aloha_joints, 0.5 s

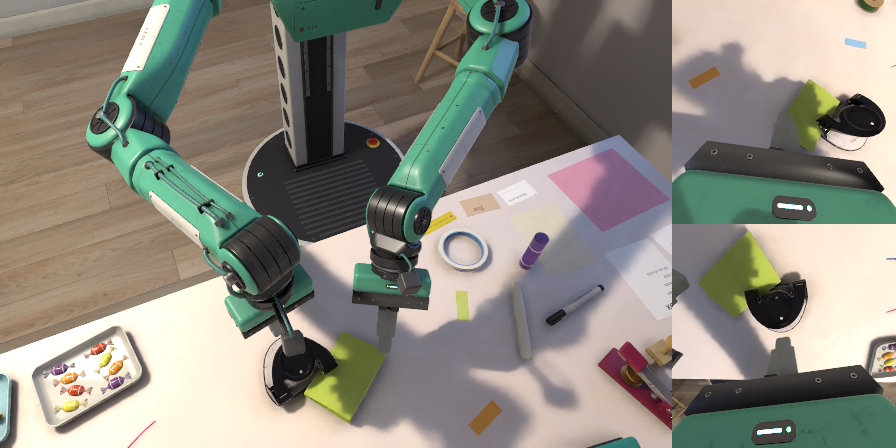R joints 70 37 -55 68 66 -104 10, 726 -350 109, -1 0 -100, 23 -97 -1, 0. L joints 87 -13 -106 42 -103 46 -141, 797 -202 78, 53 -28 -80, -45 -89 1, 0. Torso joints 528. Camera 1044 -384 808, -54 22 -81, 36 93 1
[1.520, -0.231, -1.848, 0.727, -1.791, 0.805, -2.468, 0.00, 1.216, 0.642, -0.968, 1.188, 1.159, -1.809, 0.177, 0.00, 0.528]

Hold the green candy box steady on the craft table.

[1.498, -0.249, -1.866, 0.700, -1.818, 0.768, -2.463, 0.00, 1.234, 0.594, -0.976, 1.109, 1.137, -1.789, 0.146, 0.00, 0.528]
